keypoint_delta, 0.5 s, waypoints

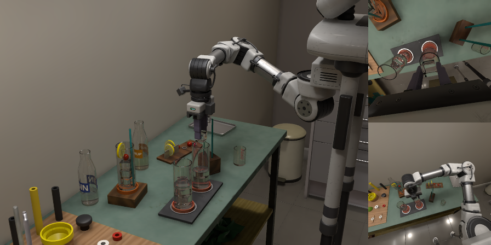R 49 632 1411, 0 100 -1, 48 1 88, 33. Base. Camera 1701, 0 39 92, 100 1 0

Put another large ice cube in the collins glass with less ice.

R499508500506499509496499491 B500500500
